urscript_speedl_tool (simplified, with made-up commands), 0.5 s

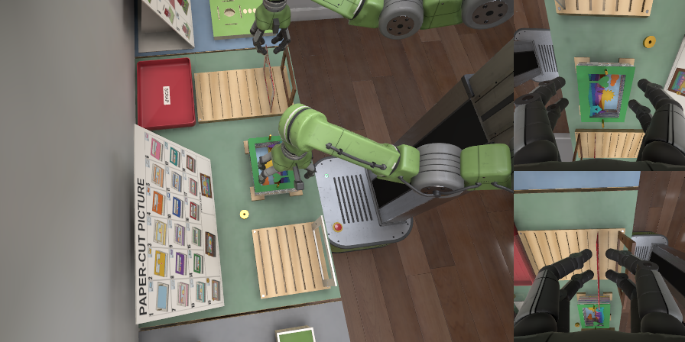R 74 778 683, 0 100 0, 99 0 14, 19, tips 19 -18 146, 18 17 147, -18 17 146, -18 -17 147. L 114 814 300, -1 100 1, -99 -1 -13, 106, tips 18 64 147, 18 -58 147, -18 -58 147, -18 56 147. Base. Camera 941, 4 94 34, 100 -5 0

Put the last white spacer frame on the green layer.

right: speedl(in_tool([-0.001, 0.001, -0.001, 0.00, 0.00, 0.00]), a=5)
right: rq_move(216)
right: set_thumb([0.000, 0.000, 0.000])
right: set_index([0.000, 0.000, 0.000])
right: set_middle([0.000, 0.000, 0.000])
right: set_ring([0.000, 0.000, 0.000])
left: speedl(in_tool([0.153, -0.060, -0.082, 0.00, 0.00, 0.00]), a=5)
left: rq_move(113)
left: set_thumb([0.000, -0.027, 0.001])
left: set_index([0.000, 0.035, 0.000])
left: set_middle([0.000, 0.034, 0.000])
left: set_ring([0.000, -0.036, 0.000])
set_base([0.000, 0.000, 0.000])
